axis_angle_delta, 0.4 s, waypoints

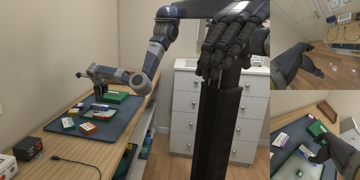R 353 -498 77, 0 -1 -100, -57 -82 1, 60, tips 15 9 124, 24 84 126, 6 84 125, -10 40 61, -22 40 55. L 383 390 460, 0 0 -100, -100 0 0, 96, tips 15 12 123, 21 -106 124, 4 -106 125, -13 -107 122, -28 -104 102. Base. Camera 701 631 542, -44 -83 -33, -88 47 0

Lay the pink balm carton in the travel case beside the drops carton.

right position: -1.5 -6.6 0.2; rotation: 0.00 -0.01 1.00 25.4; gripper: 6.0; thumb: 0.0 0.0 0.0; index: 0.0 0.1 0.0; middle: 0.0 0.1 0.0; ring: 0.0 0.0 0.5; little: 0.1 -0.1 0.4
left position: 0.0 -0.1 0.0; rotation: 0.73 -0.68 -0.01 0.1
base: 0.0 0.0 0.0
